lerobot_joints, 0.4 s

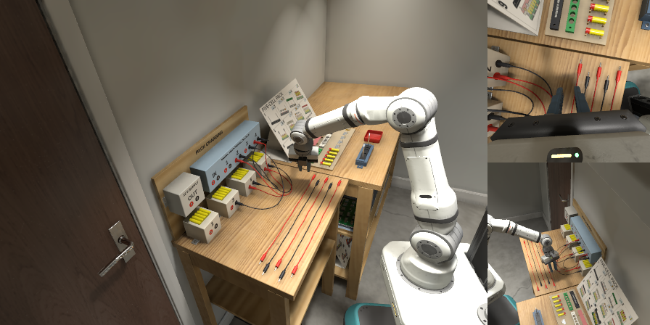R joints 36 14 107 -22 51 75, 435 -350 91, -4 -34 -94, -99 13 0, 21. Torso joints 361. Base. Camera 454 681 821, 18 -81 -55, -98 -14 -12
{"j1.pos": 35.6, "j2.pos": 14.4, "j3.pos": 106.7, "j4.pos": -22.4, "j5.pos": 51.4, "j6.pos": 74.6, "grip.pos": 19, "t1.pos": 361.2, "forward.pos": 0.0, "left.pos": 0.0, "turn_left.pos": 0.0}

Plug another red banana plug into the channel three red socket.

{"j1.pos": 40.3, "j2.pos": 18.6, "j3.pos": 107.4, "j4.pos": -24.7, "j5.pos": 50.0, "j6.pos": 86.0, "grip.pos": 19, "t1.pos": 361.2, "forward.pos": 0.1, "left.pos": 0.0, "turn_left.pos": 0.0}
